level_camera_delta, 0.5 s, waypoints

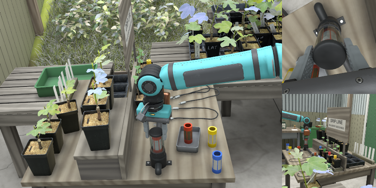R -15 754 950, 0 100 1, -96 0 28, 51. Camera 893, -5 52 85, 100 9 0

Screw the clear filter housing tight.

R502500502500557500489
